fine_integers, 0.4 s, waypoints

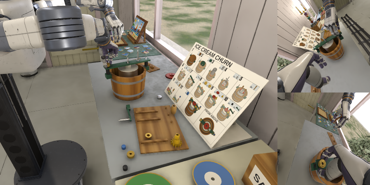R 430 -19 968, 0 -1 -100, 34 94 -1, 31, tips 14 24 124, 23 69 125, 6 69 125, -10 41 61, -22 40 55. L 488 239 1012, 0 0 -100, -45 89 0, 35, tips 15 -22 125, 24 -72 126, 6 -71 125, -10 -40 66, -21 -39 60. Base. Camera 431 -895 1341, 15 83 -53, 98 -18 0
43028,-1921,96834,5361,30925,-146,3085,1447,2351,12421,2329,6936,12511,603,6937,12543,-1032,4125,6080,-2163,3982,5498,48767,23893,101166,7342,-30525,37,3473,1504,-2188,12476,2401,-7176,12573,646,-7144,12527,-976,-4017,6625,-2144,-3908,5969,0,0,0

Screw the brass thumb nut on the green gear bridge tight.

43075,-1883,96866,-5689,30899,-160,2561,1465,2925,12419,2328,6442,12510,612,6637,12543,-954,3977,6654,-2156,3867,5972,48786,23897,101173,7340,-30521,31,3453,1514,-2191,12479,2396,-7138,12572,643,-7148,12523,-977,-4018,6636,-2135,-3870,5967,6,-4,-2
